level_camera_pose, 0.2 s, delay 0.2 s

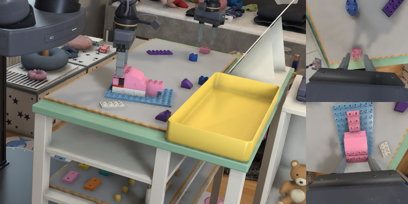R -36 464 1407, 0 100 0, -10 0 -100, 63. L 266 487 1940, 0 100 0, -83 0 56, 42. Base. Camera 545, 4 37 93, 99 -12 0
R491616602500600500490500400063 L567622735500600500417500556042 B500500500

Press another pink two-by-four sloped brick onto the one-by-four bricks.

R490618602500600500490500400053
